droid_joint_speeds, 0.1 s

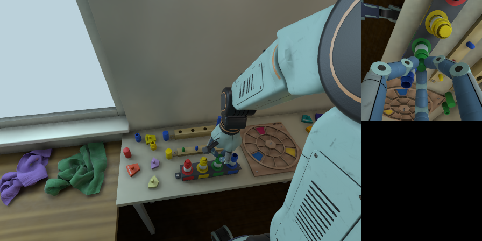R joints 21 -1 136 7 37 -7, 270 -108 114, 0 1 -100, 94 -33 -1, 10, tips 0 -14 146, 11 6 147, -11 6 146. Torso joints 234. Base. Camera 44 173 661, 59 -32 -74, -47 -88 0

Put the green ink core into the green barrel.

[0.00, -0.02, -0.01, 0.00, 0.03, 0.01, 0.93, 0.000, -0.031, 0.010, 0.040, 0.030, 0.010, -0.041, 0.030, 0.010, 0.000, 0.000, 0.000, 0.00]
